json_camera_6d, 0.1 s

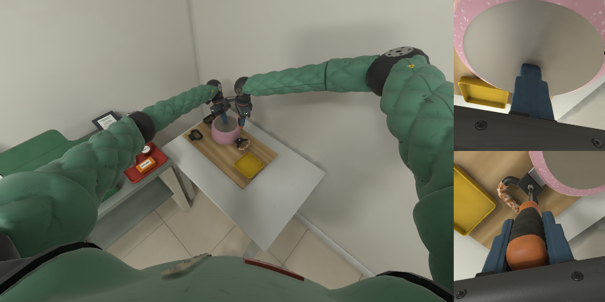R 76 -156 988, 0 59 81, -25 -78 57, 29. L -7 -172 1109, 30 78 55, 71 -57 42, 0. Base. Head 5 53. Camera 1662, 0 -59 -81
{"right": {"position": [0.076, -0.156, 0.988], "rotation": [-0.969, 0.199, -0.145, -0.246, -0.784, 0.570], "gripper": 0.029}, "left": {"position": [-0.007, -0.172, 1.109], "rotation": [-0.639, -0.270, 0.720, 0.709, -0.569, 0.416], "gripper": 0.000}, "base": [0.000, 0.000, 0.000], "head": [0.082, 0.934]}

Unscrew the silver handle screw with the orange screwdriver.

{"right": {"position": [0.075, -0.153, 0.992], "rotation": [-0.960, 0.226, -0.165, -0.280, -0.776, 0.566], "gripper": 0.000}, "left": {"position": [-0.007, -0.166, 1.114], "rotation": [-0.641, -0.271, 0.718, 0.708, -0.570, 0.416], "gripper": 0.000}, "base": [0.000, 0.000, 0.000], "head": [0.080, 0.932]}
